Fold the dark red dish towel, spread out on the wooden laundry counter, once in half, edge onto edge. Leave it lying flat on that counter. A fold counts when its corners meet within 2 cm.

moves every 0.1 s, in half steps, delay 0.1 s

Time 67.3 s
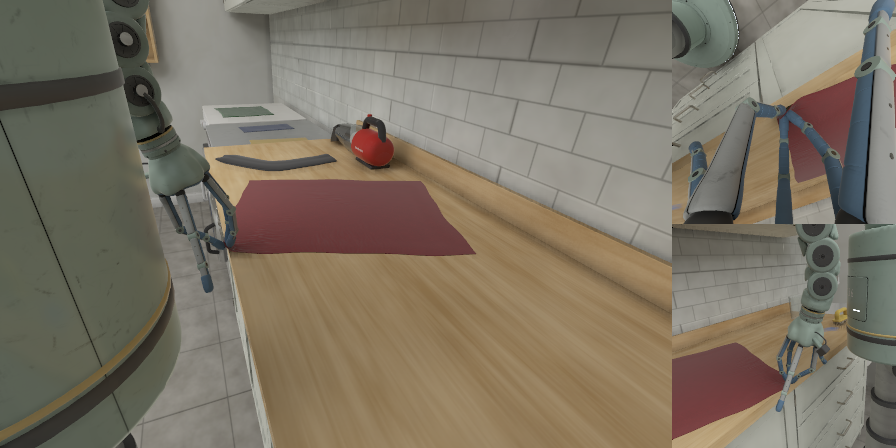C528 R451588392530594515584467542001t500494694i636456668m504506694r496506694l366456670e436466401

R508480503494500511500t500509497m496494497r504494497
R505486504497500508500t500516493i499500501m492489494r507490494l499500499
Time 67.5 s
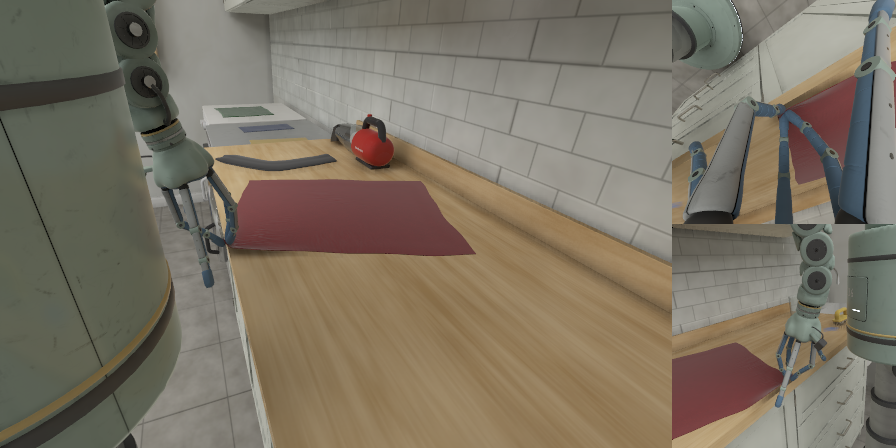C528 R452586392526596513585471543001t500493694i636456668m504505694r496505694l366456670e440462401

Rt500522490i494502505m489485491r511485491l504501503
Rt500523489i490503508m487483490r512483490l508502506
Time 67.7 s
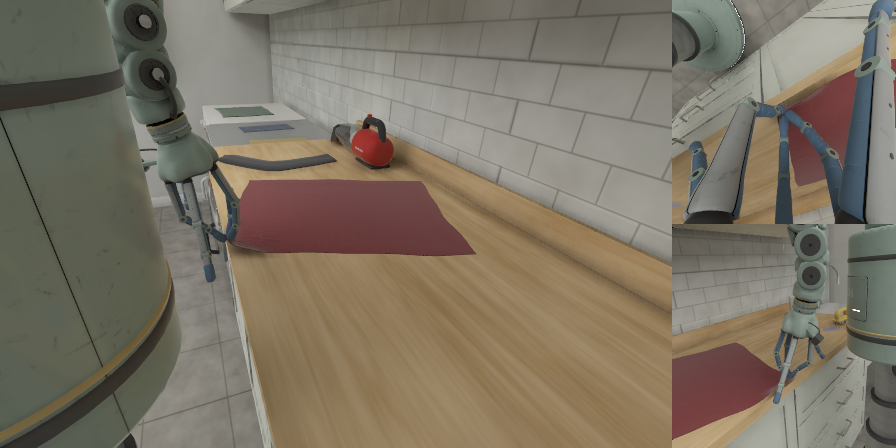C528 R452585392525596513586472543000t500495693i634456670m504506694r496505693l369458673e441461401

Ri490503508l508502506
Ri491503507l504501503
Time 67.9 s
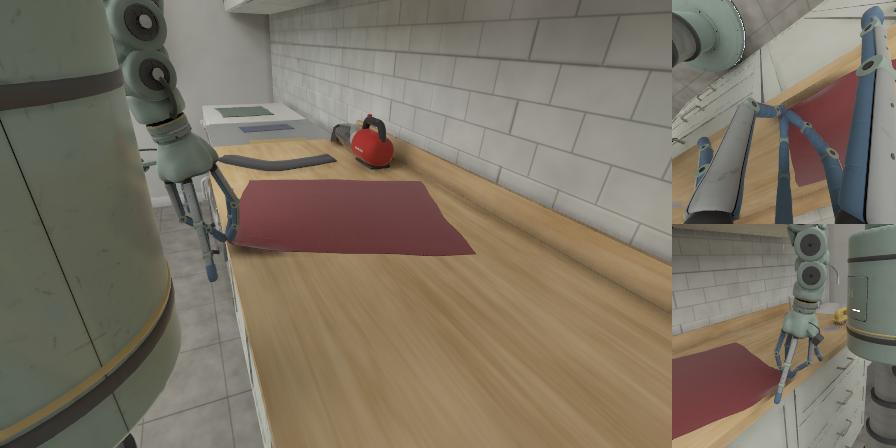C528 R452585392525596513586472543000t500496693i627459675m504506694r496505693l379461680e441461401

Ri491503507l501500500
R506498502496500505500i490503506
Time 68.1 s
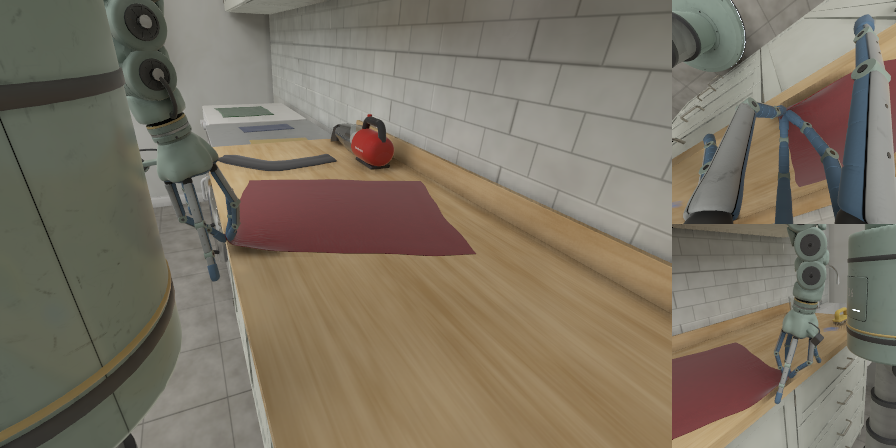C528 R452585392525596513586472543000t500496693i622460680m504506694r496505693l383462683e441461401

R523490510492502517500i493502504l498499499
R544482519488504529500i495502503
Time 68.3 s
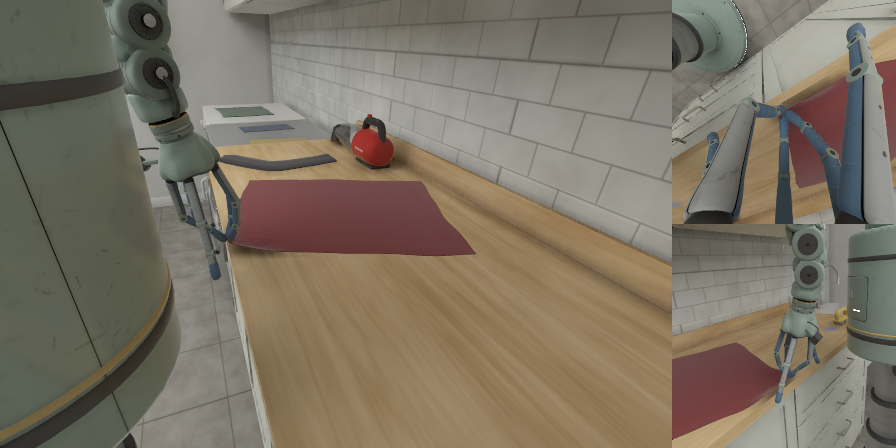C528 R454584393520597510587477543000t500496693i615463683m504506694r496505693l386463685e446458401

R562478525485504532500i493502504
R573478537486502527500
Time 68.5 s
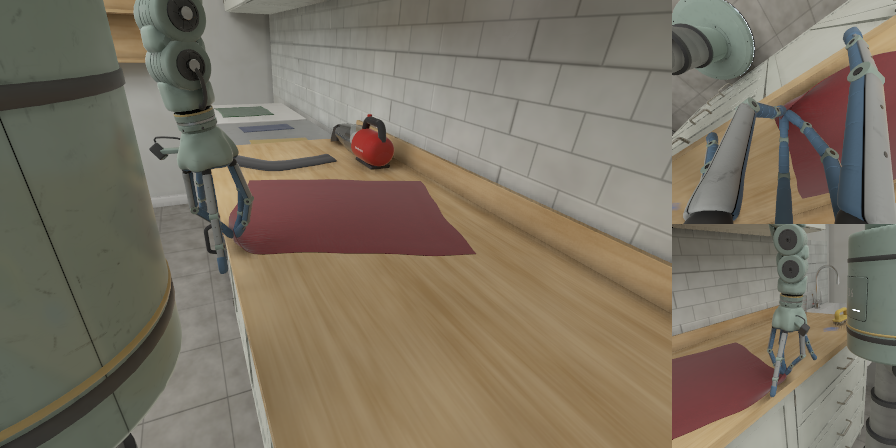C528 R459582395509599505590490543000t500496693i613463685m504506694r496505693l384462684e458453400

R578480543491498518500l497499498
R585484551495496509500i497501501
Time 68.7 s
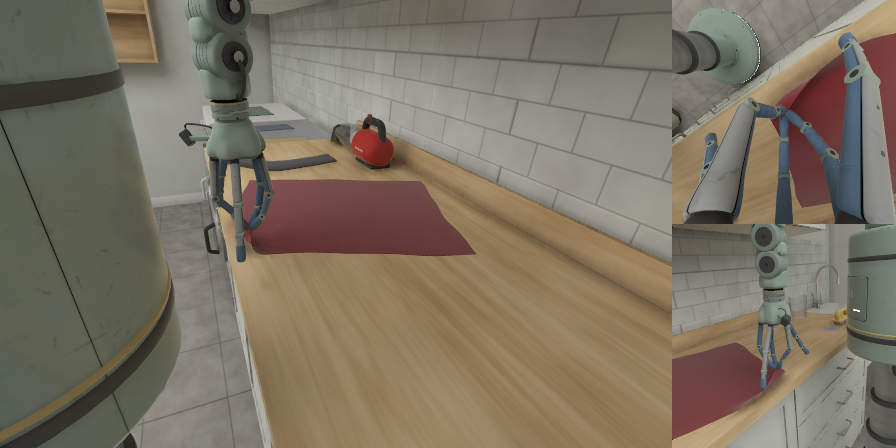C528 R467580399502600501590498543000t500496693i609465687m504506694r496505693l383462683e466449400

R585490554498496503500
R583494552500496500500i497501501
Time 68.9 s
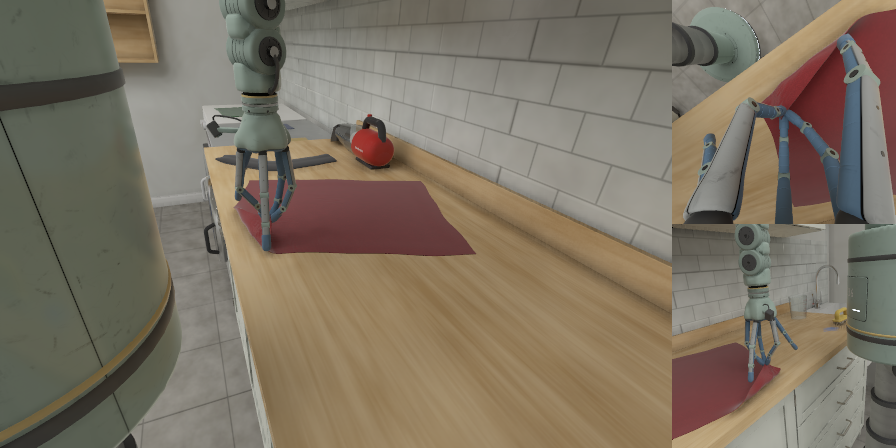C528 R476579405500600500589500545000t500496693i607465688m504506694r496505693l381461682e471448401

R585494551i496501501
R586496549
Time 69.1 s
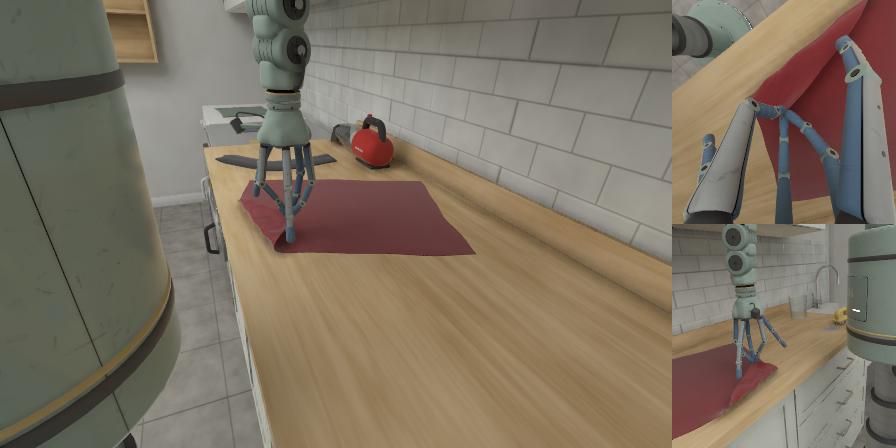C528 R485578410500600500589500546000t500496693i604466688m504506694r496505693l381461682e476449401

R583498550504502498500
R583500550505504496500
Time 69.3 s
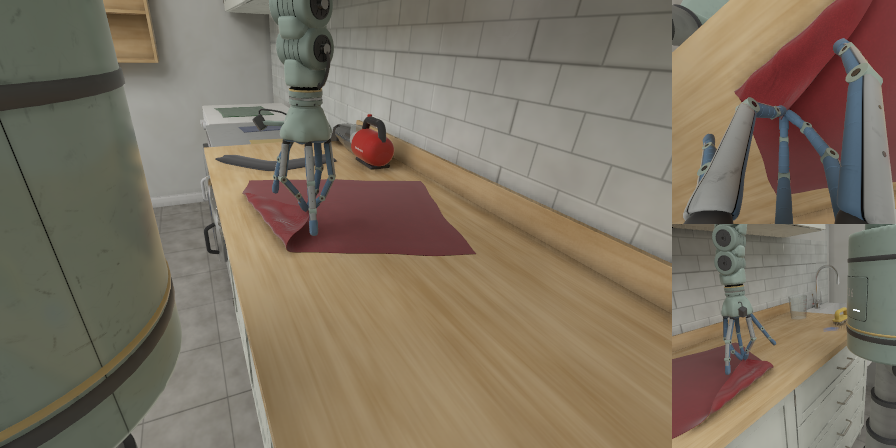C528 R494578415501600500589499545000t500496693i603467689m504506694r496505693l381461682e481451400

R585498551505506494500
R583500550506508492500
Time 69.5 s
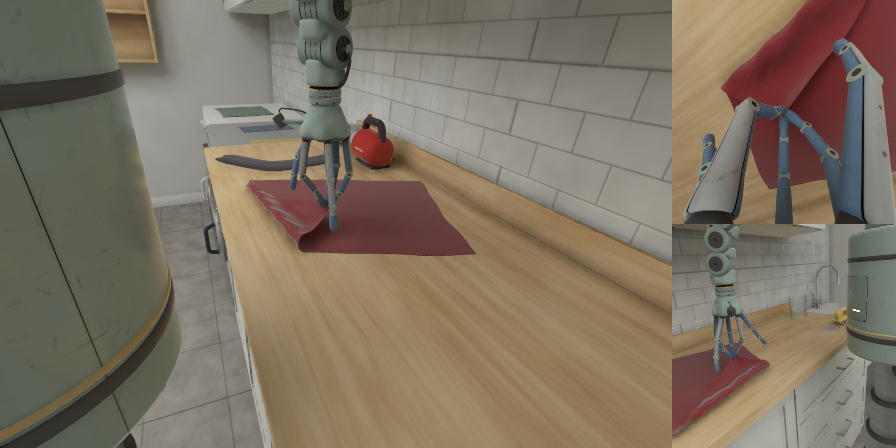C528 R503578421503600501590497544000t500496693i603467689m504506694r497505693l381461682e487453399

R583502547510510490500
R586500542513512487500
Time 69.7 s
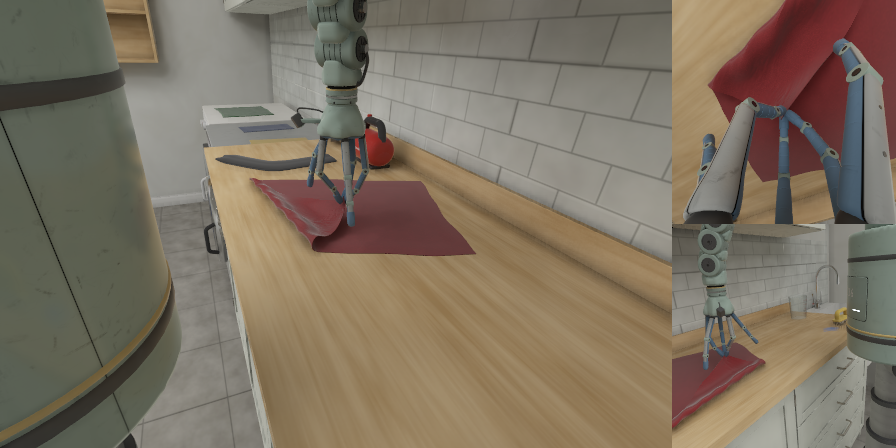C528 R512578426506600504591493540000t500496693i603467689m504506694r497505693l381461682e491456399

R587502532514516485500
R588504520516518482500
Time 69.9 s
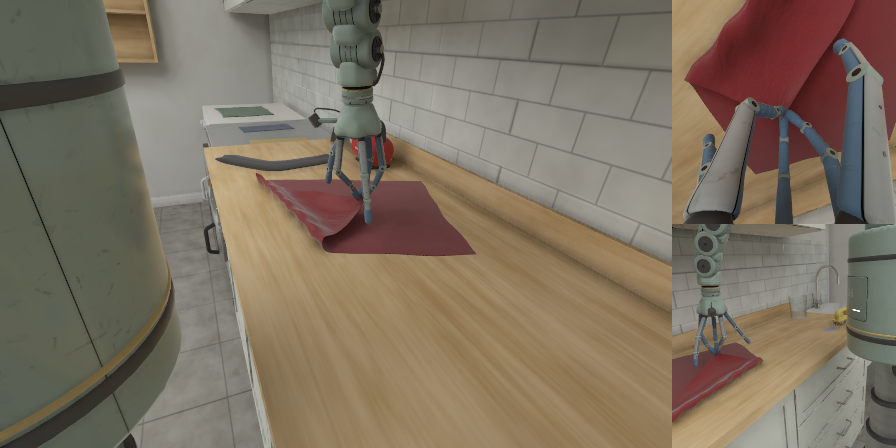C528 R522578429511599508593487535000t500496693i603467689m504506694r497505693l381461682e495458398

R591504507519522479500
R592504493522524479500
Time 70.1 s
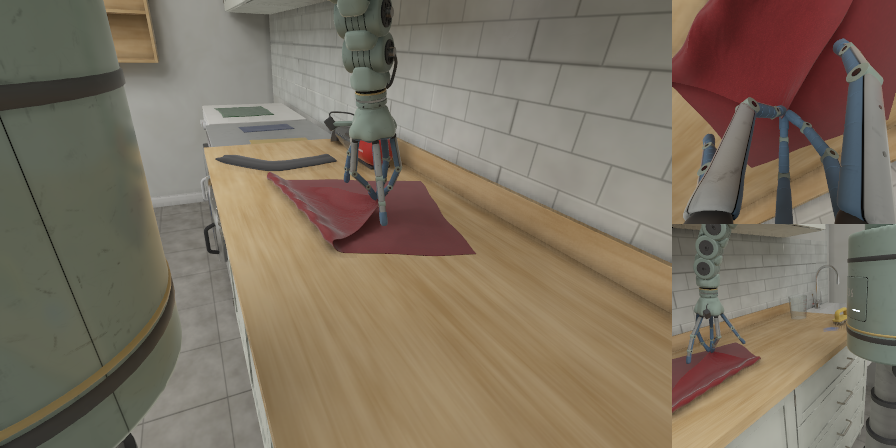C528 R532579431518598512594479526000t500496693i603467689m504506694r497505692l381461682e498460396

R588506478519526482500
R584508464515526487500
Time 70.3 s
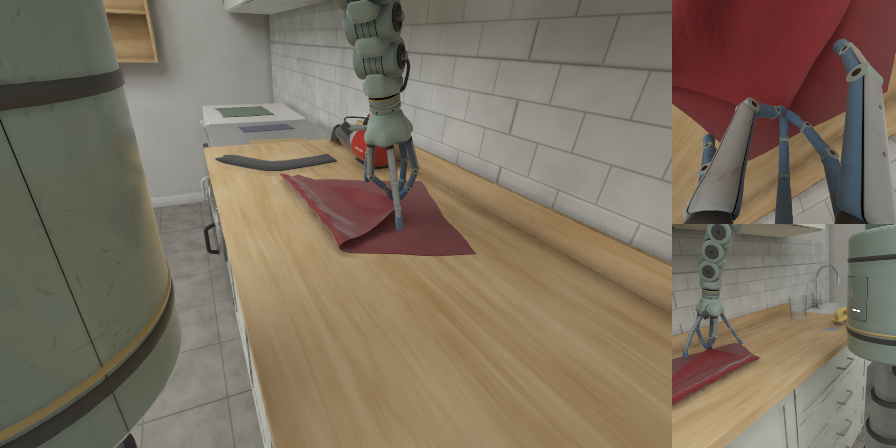C528 R542579429526595517595471516000t500496693i603467689m504506694r497504692l381461682e502461393

R577508451515526491500
R565510439512526494500
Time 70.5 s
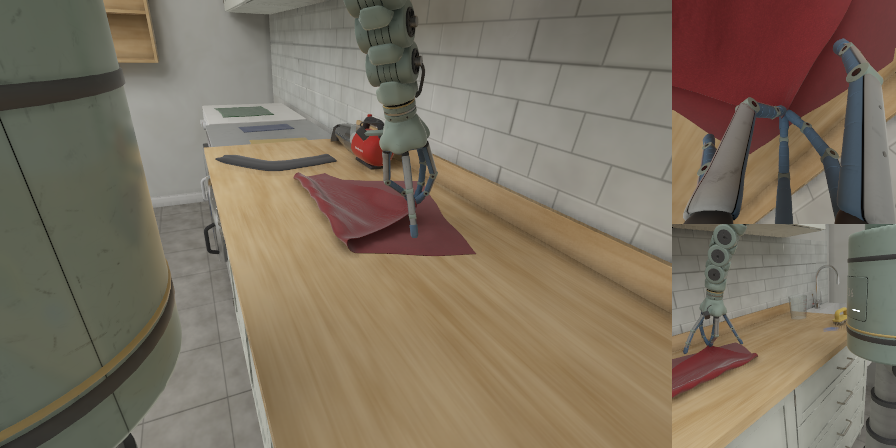C528 R551580424531593519595468505000t500496693i603467689m504506694r497504692l381461682e506463389

R552510437510526497500
R540508440508524499500
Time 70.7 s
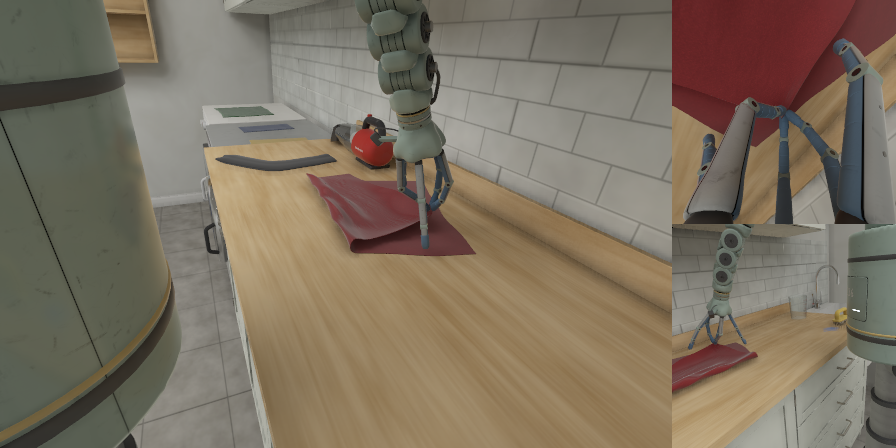C528 R557581417533592519594467495000t500496693i603467689m504506694r497504692l381461682e510464384

R532506446506520499500
R520508455503514500500
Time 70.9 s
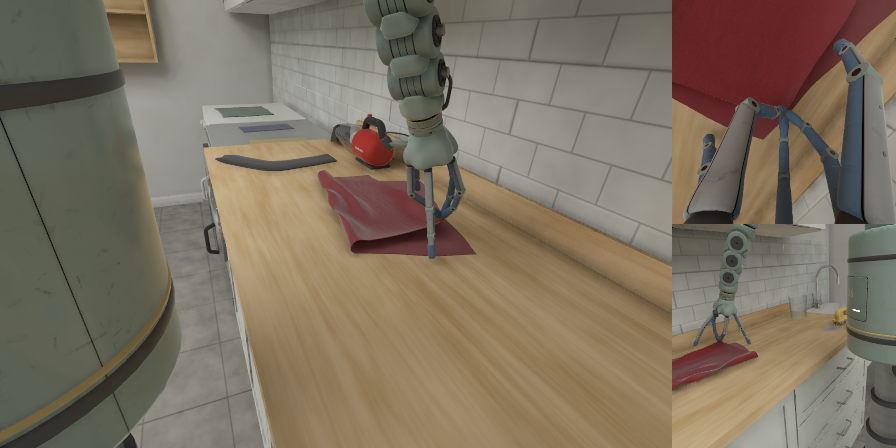C528 R560582411535592519594467487000t500496693i603467689m504506694r497504692l381461682e512464381

R510504477501508498500
R505500494
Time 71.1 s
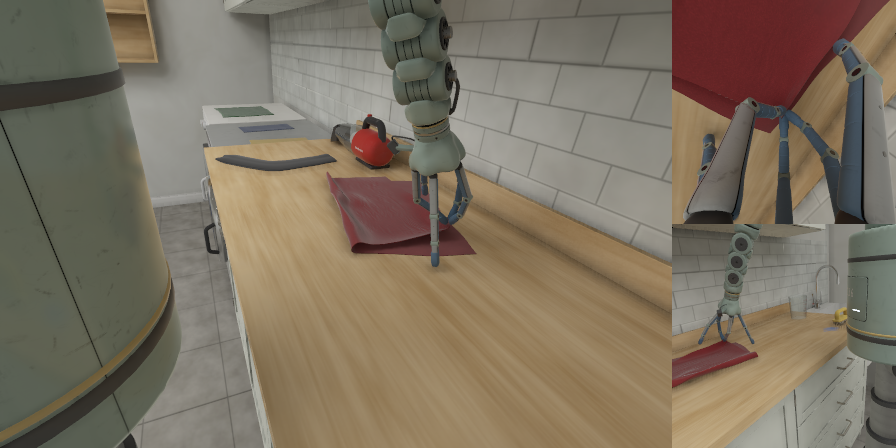C528 R561582408535592519593467484000t500496693i603467689m504506694r497504692l381461682e513464379

hold
hold
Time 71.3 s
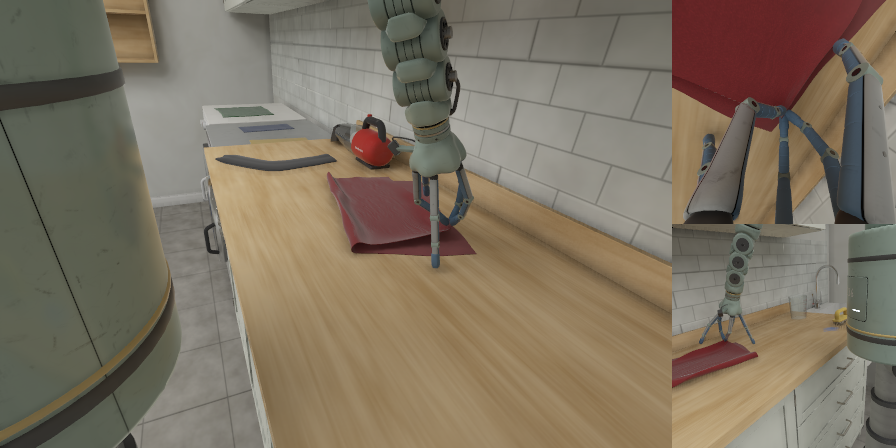C528 R561582408536592519593467483000t500496693i603467689m504506694r497504692l381461682e513464379

hold
hold
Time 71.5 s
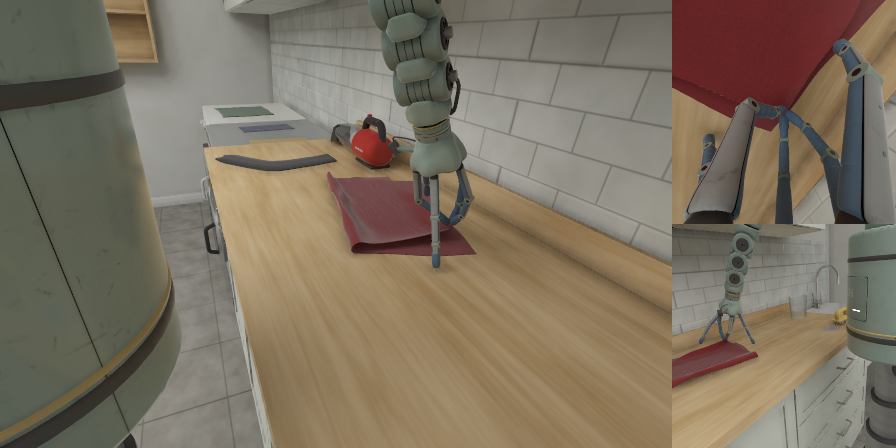C528 R561582408536591519593467483000t500496693i603467689m504506694r497504692l381461682e512464379

hold
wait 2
R517504478495504496500
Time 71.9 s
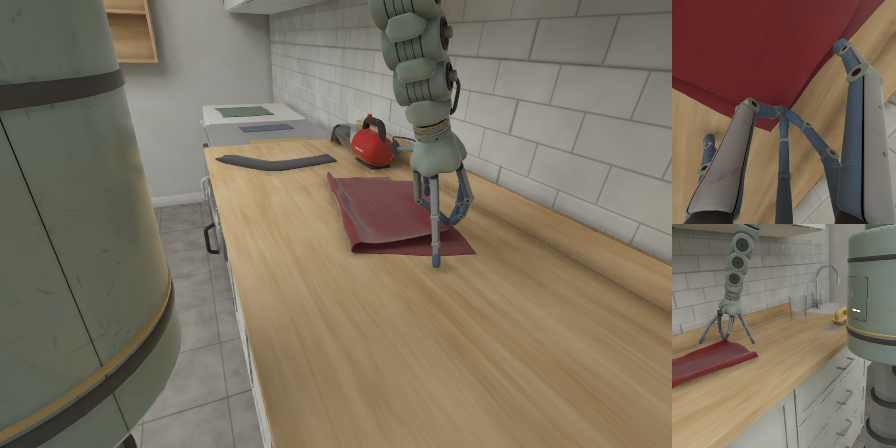C528 R561582408536591519593467483000t500496693i603467689m504506694r497504692l381461682e512464379

R536506454489508491500
R543508445486510489500
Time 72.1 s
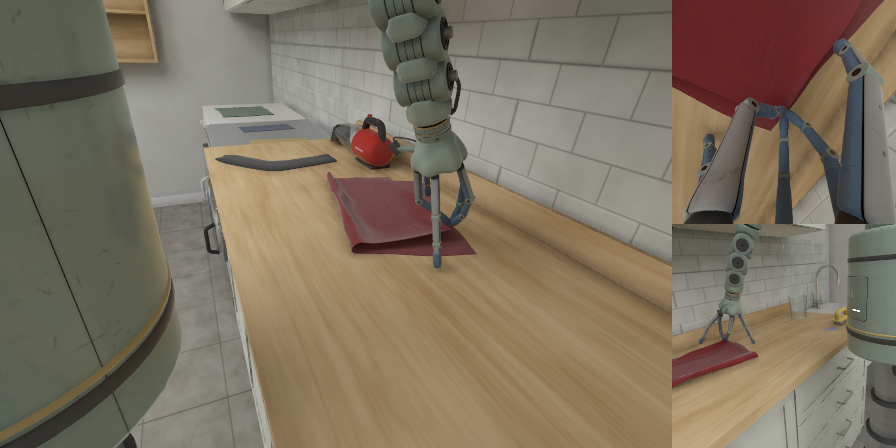C528 R564582405538591516592465483000t500496693i603467689m504506694r497504692l381461682e512465379

R543510442484510488500r511485492
R532508456489508489500
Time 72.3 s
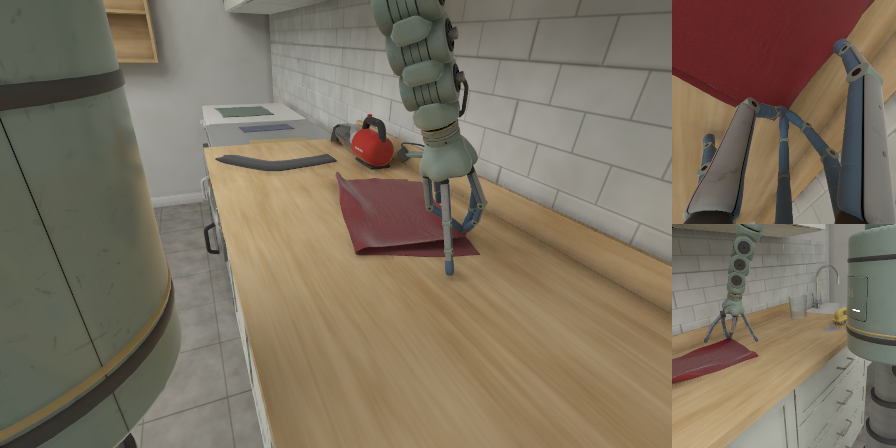C528 R568583399541590510590461481000t500496693i603467689m504506694r497504692l381461682e512468378

R515502481
Re506496505
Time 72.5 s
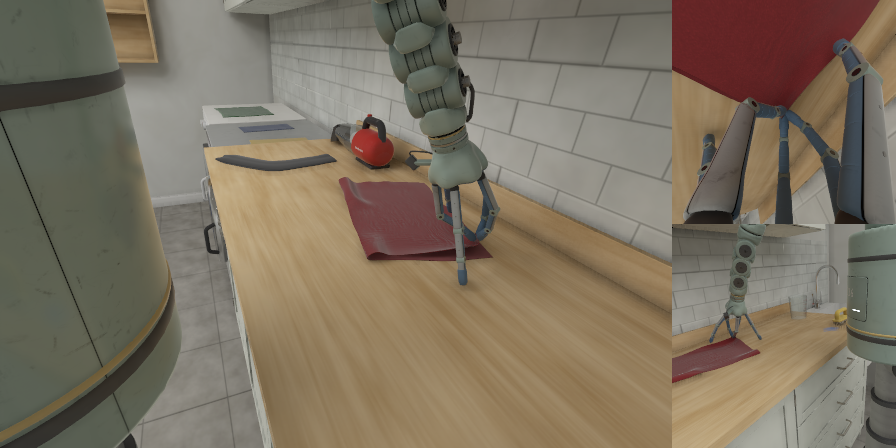C528 R572584395544589507588457481000t500496693i603467689m504506694r497504692l381461682e510469378

R499500502498502499500
hold
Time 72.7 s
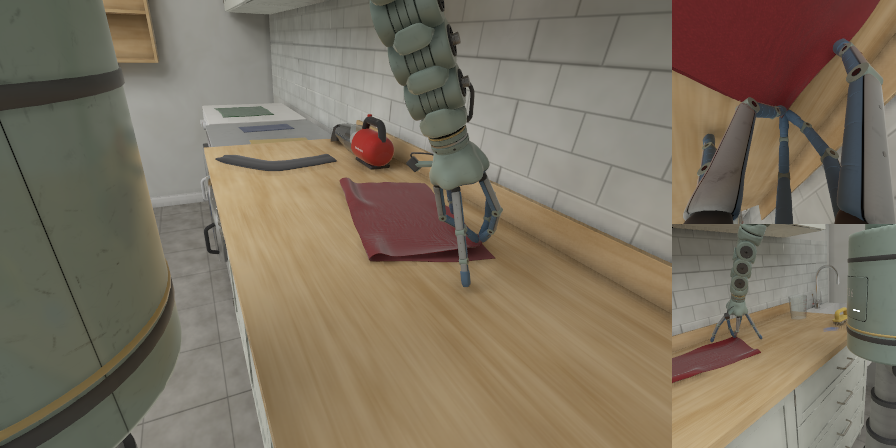C528 R572584394545589506588457481000t500496693i603467689m504506694r497504692l381461682e511469378

R502498501
R503500500500500500500
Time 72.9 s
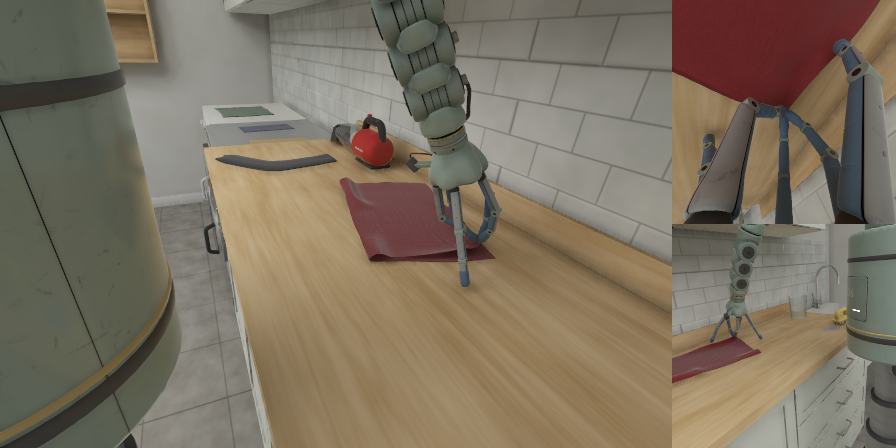C528 R571584395545589505588457480000t500496693i603467689m504506694r497504692l381461682e512469378

hold
hold
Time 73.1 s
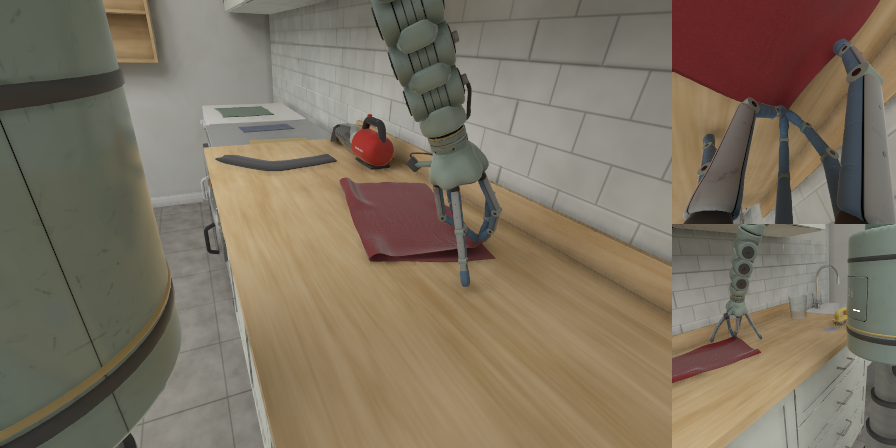C528 R572584394545589505588457480000t500496693i603467689m504506694r497504692l381461682e512469378

R500498500
hold
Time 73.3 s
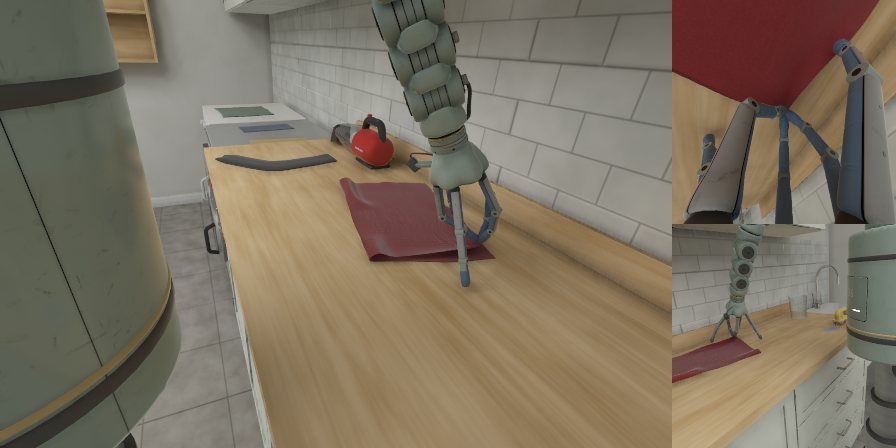C528 R572584395545589505588457480000t500496693i603467689m504506694r497504692l381461682e512469378

hold
hold
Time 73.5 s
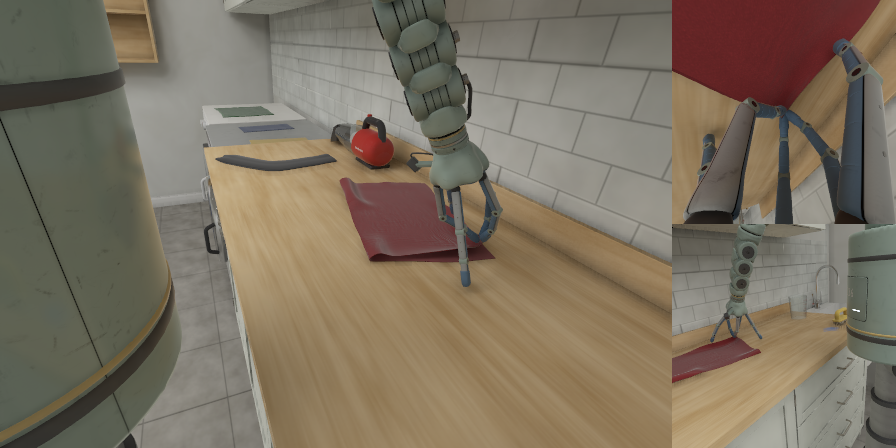C528 R572584394545589505588457480000t500496693i603467689m504506694r497504692l381461682e512469378

hold
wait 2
R540498468498508493500
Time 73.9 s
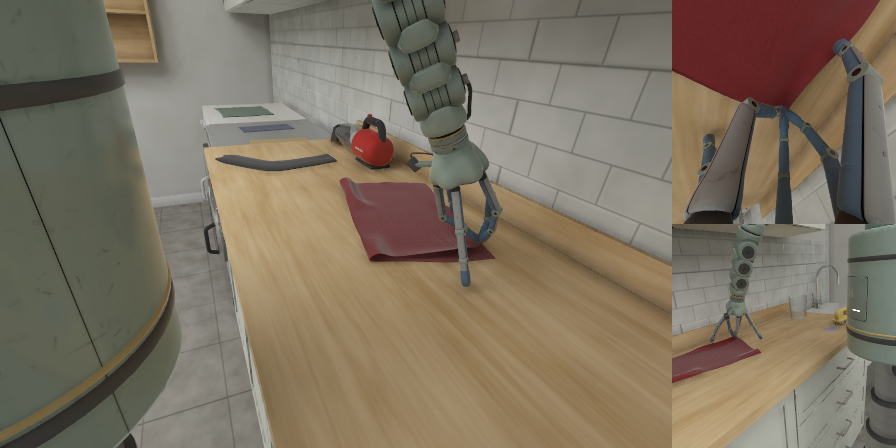C528 R572584394545589505588457480000t500496693i603467689m504506694r497504692l381461682e512469378

R575496439495514486500
R561498448497510490500
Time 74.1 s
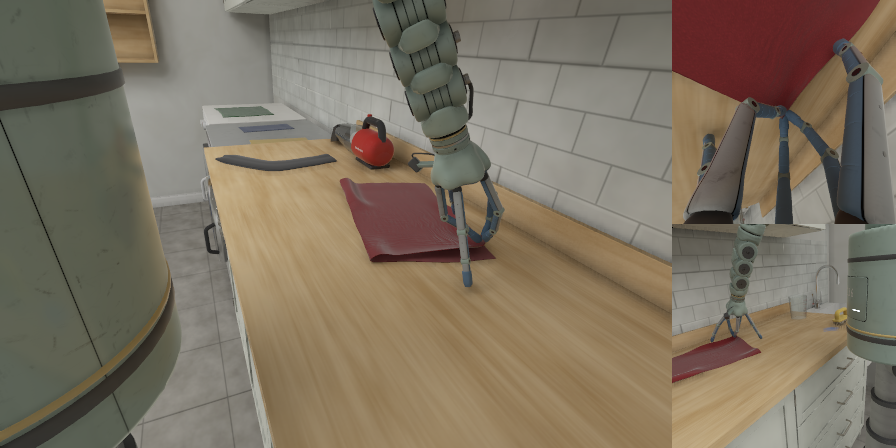C528 R577583390548588503586454478000t500496693i603467689m504506694r497504692l381461682e514471376

R522500482499504494500
R503500500
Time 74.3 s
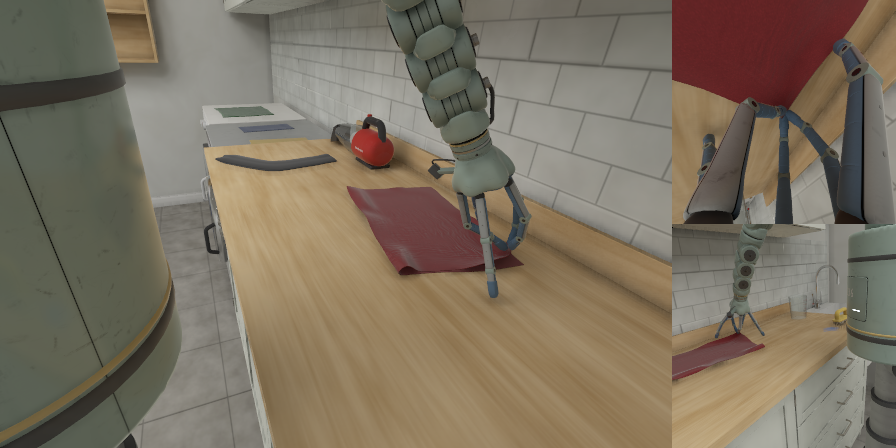C528 R583583385550586501584451475000t500496693i603467689m504506694r497504692l381461682e515472375

hold
hold
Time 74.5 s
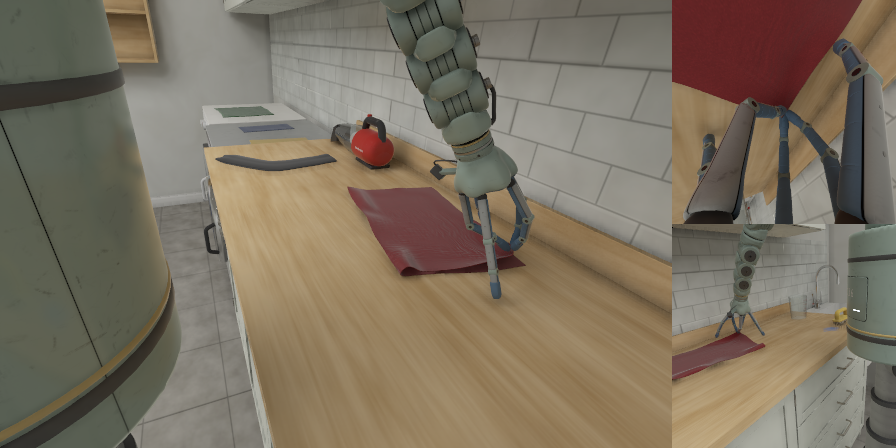C528 R583583386551586501583451475000t500496693i603467689m504506694r497504692l381461682e514472375

hold
hold
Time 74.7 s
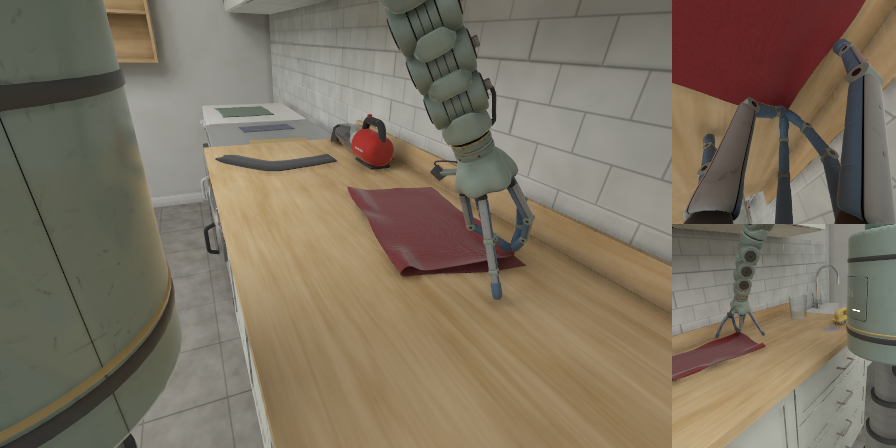C528 R583583385551586501583451475000t500496693i603467689m504506694r497504692l381461682e514472375

hold
hold
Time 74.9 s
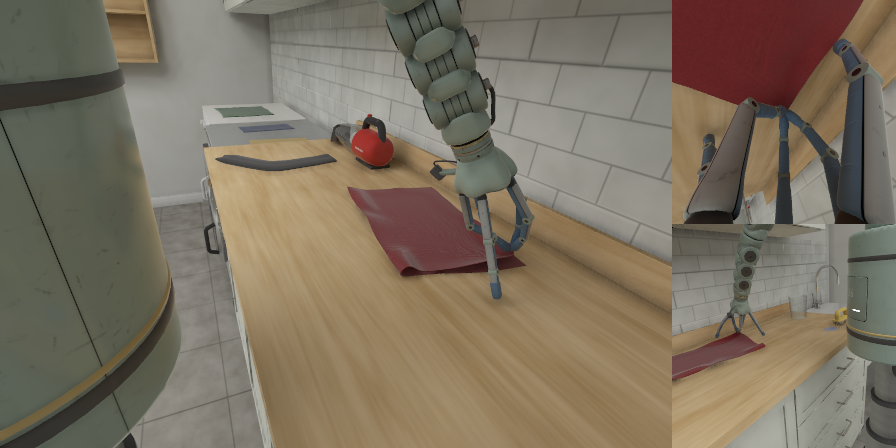C528 R583583386551586501583450475000t500496693i603467689m504506694r497504692l381461682e514472375

hold
hold
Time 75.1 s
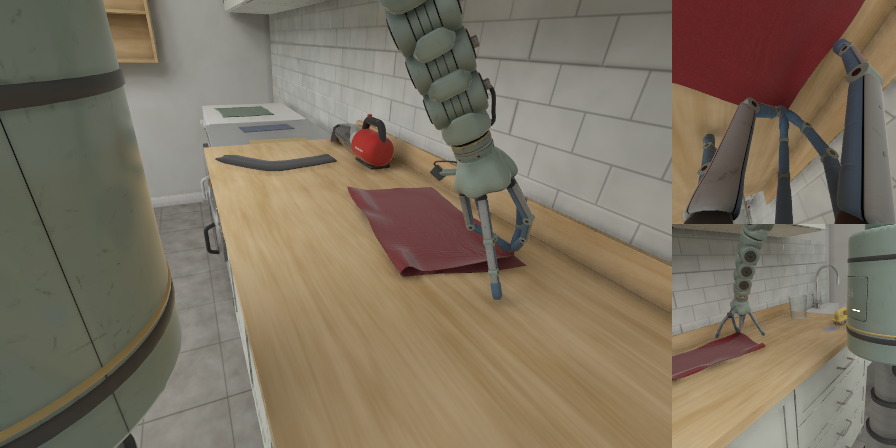C528 R583583386551586501583450475000t500496693i603467689m504506694r497504692l381461682e514472375

R517504508494494501500
R533508513490488503500
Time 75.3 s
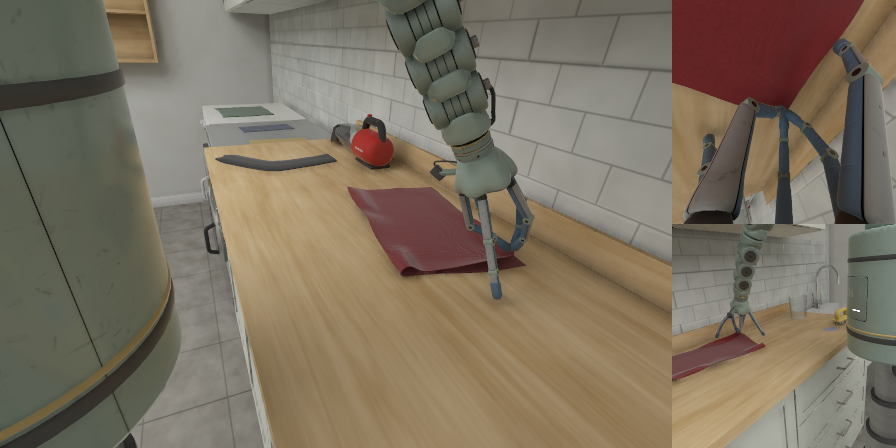C528 R583583386551586500583450476000t500496693i603467689m504506694r497504692l381461682e515473375

R533514513489484504500
R518516509489480504500
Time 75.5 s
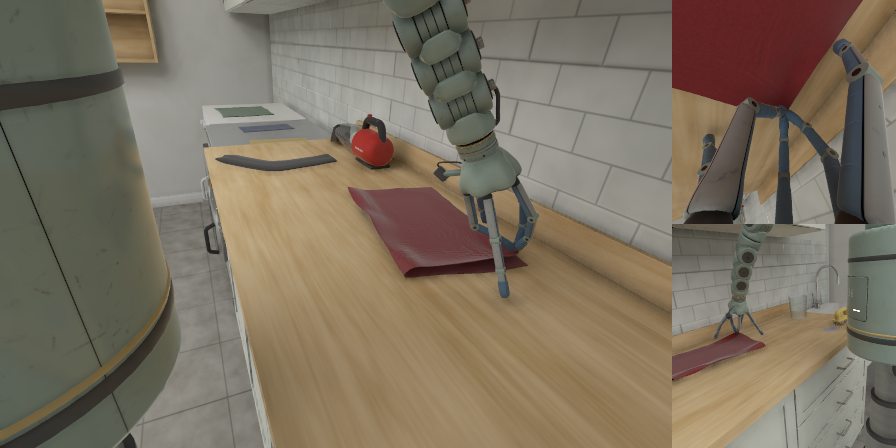C528 R587584387550586499585450482000t500496693i603467689m504506694r497504692l381461682e519475374

R508512509490482503500
R502510501
